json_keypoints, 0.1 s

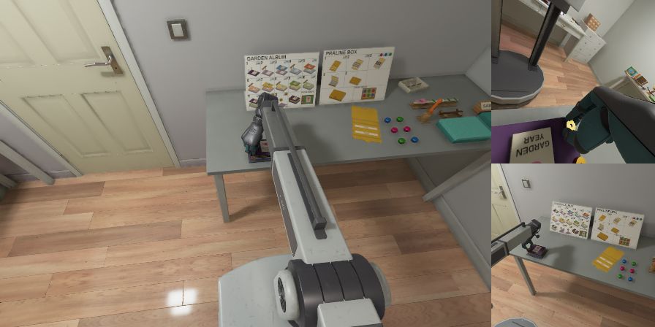R 652 47 58, 0 0 -100, -72 69 0, 11, tips 16 34 122, 23 59 122, 6 61 123, -8 29 69, -16 30 59. Base. Camera 25 162 864, 57 -7 -82, -12 -99 0
{"arm": {"points": [651.4, 46.8, 178.1, 663.0, 36.0, 58.1, 640.6, 57.5, 58.0], "thumb": [15.8, 33.6, 121.8], "index": [23.1, 58.7, 122.1], "middle": [6.1, 60.6, 122.7], "ring": [-8.1, 28.6, 68.7], "little": [-16.1, 30.0, 59.2]}, "base": [0.0, 0.0, 0.000]}

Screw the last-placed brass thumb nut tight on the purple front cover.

{"arm": {"points": [651.6, 47.3, 177.1, 657.8, 38.7, 57.2, 646.5, 55.3, 57.1], "thumb": [18.0, 62.5, 107.8], "index": [20.9, 46.1, 118.2], "middle": [5.3, 45.0, 115.4], "ring": [-8.1, 28.3, 65.1], "little": [-16.0, 30.7, 58.2]}, "base": [0.1, 0.0, 0.000]}
